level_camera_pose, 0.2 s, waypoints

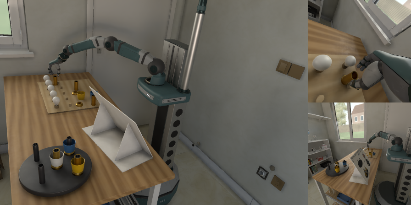R -667 697 1677, 0 100 0, -95 0 31, 43, tips 15 18 125, 21 76 126, 4 76 125. Base. Camera 796, 6 44 89, 99 -14 0
R333674669500600500405500531043t500500500i500500500m500500500 B500500500

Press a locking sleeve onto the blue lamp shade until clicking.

R333679669500600500405500530043t500499500m500501500
